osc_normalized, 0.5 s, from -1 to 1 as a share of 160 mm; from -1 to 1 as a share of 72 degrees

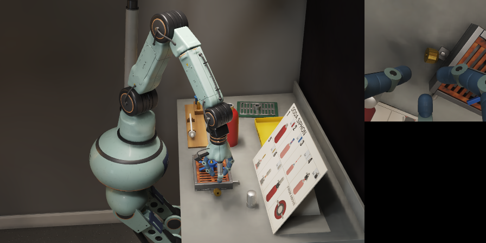R 270 -299 105, 0 0 -100, -2 100 0, 33, tips 0 -26 144, 20 11 143, -20 12 143. Base. Camera 169 -1586 1124, -1 85 -52, 100 -1 -5

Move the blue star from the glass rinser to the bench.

[-0.068, 0.554, 0.025, -0.003, 0.001, -0.257, 0.34, 0.000, -0.017, 0.006, 0.025, 0.012, 0.014, -0.027, 0.012, 0.014, 0.000, 0.000, 0.000]
